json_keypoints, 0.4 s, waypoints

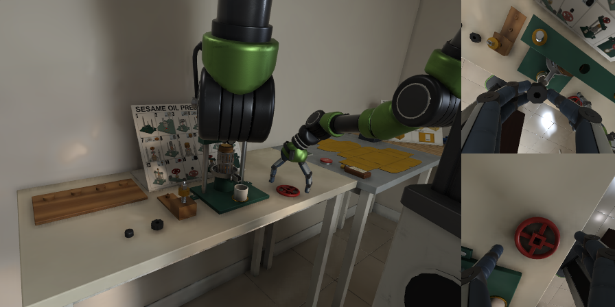R 574 -148 857, 0 0 -100, -65 -76 0, 113, tips 0 -66 146, 12 65 147, -12 65 147. L 539 93 1035, 0 0 -100, 76 -65 0, 23, tips 0 20 145, 12 -19 146, -12 -20 146. Base. Camera -209 314 1242, 91 -27 -31, -26 -96 8
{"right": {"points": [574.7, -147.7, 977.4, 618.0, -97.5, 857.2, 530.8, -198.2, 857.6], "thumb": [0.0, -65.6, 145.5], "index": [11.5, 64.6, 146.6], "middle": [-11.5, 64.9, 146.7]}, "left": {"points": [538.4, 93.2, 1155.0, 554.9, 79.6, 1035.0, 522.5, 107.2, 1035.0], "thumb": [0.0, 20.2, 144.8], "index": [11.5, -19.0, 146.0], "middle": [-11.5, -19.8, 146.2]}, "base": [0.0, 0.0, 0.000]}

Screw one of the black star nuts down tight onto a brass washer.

{"right": {"points": [575.2, -148.1, 977.0, 618.6, -97.6, 856.9, 531.1, -198.7, 857.2], "thumb": [0.0, -65.9, 145.4], "index": [11.5, 64.9, 146.4], "middle": [-11.5, 64.9, 146.1]}, "left": {"points": [622.9, 27.1, 1185.4, 634.0, 18.4, 1065.5, 612.3, 35.7, 1065.4], "thumb": [0.0, 12.2, 141.6], "index": [11.5, -12.1, 144.1], "middle": [-11.5, -12.0, 144.0]}}
